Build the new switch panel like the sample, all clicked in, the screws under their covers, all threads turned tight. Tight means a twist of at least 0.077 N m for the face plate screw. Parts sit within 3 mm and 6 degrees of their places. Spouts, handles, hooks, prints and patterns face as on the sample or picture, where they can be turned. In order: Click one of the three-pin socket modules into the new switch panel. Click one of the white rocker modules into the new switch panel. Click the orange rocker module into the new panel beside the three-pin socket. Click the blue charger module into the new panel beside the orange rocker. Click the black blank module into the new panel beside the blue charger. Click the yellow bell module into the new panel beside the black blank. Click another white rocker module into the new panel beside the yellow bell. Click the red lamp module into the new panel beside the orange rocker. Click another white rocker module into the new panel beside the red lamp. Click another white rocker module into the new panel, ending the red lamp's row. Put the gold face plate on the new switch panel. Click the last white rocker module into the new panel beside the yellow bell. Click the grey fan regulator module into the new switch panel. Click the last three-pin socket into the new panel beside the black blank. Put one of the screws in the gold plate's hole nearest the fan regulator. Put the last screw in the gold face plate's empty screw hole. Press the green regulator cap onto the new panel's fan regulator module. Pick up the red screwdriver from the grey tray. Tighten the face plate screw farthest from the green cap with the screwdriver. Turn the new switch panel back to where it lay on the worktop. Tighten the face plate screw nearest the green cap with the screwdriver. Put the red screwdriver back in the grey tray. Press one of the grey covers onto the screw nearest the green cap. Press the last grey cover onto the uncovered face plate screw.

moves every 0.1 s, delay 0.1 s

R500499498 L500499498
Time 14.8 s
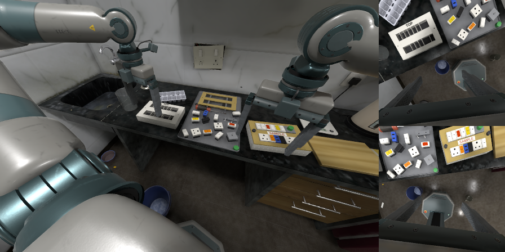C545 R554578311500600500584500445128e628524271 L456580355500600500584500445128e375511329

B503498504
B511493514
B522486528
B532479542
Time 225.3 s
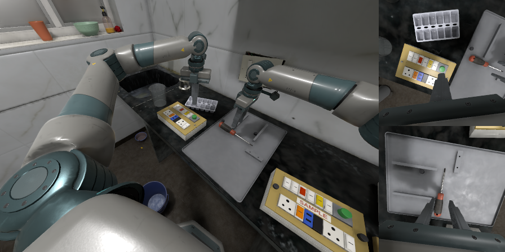C545 R560617368496600503428500430044e607543292 L507598390500600500596500473000e425543370

R500517499
R500505498501500500500
hold
hold
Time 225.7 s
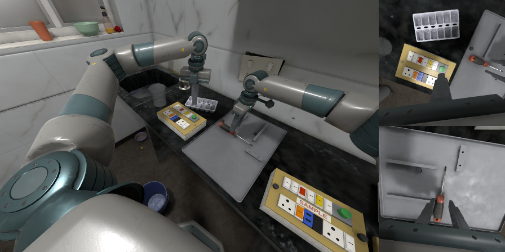C545 R560623369496600504428500430044e607549293 L507598390500600500596500473000e425543370

R501499499
hold
hold
R502498498
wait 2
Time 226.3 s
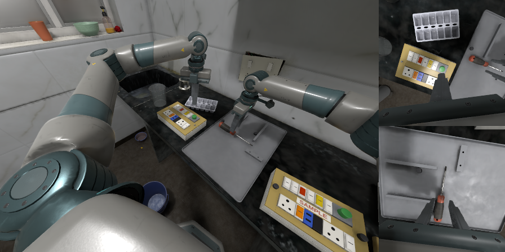C545 R560623369496600504428500431044e607549293 L507598390500600499596500473000e425543370

hold
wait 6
R501507500
R502515501
R502522501
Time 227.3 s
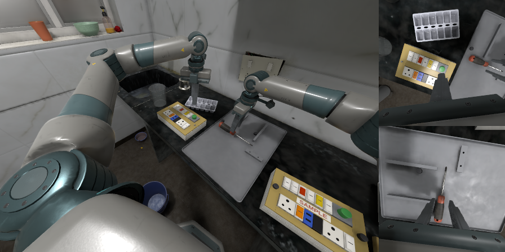C545 R561624369496600504428500431044e607549293 L507598390500600500596500473000e425543370

R501523500
R500522499
R500520499
R500514499
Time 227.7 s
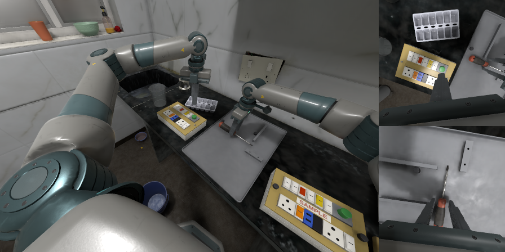C545 R561632369496600504428500431044e607553293 L507598390500600499596500473000e425543370

hold
hold
R500499498500501500460
R500499498500501500460
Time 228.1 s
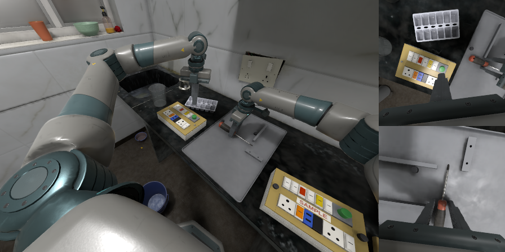C545 R561635369496600504428500431044e606556293 L507598390500600499596500473000e425543370

R500499498500500500465
hold
hold
hold
R501496498
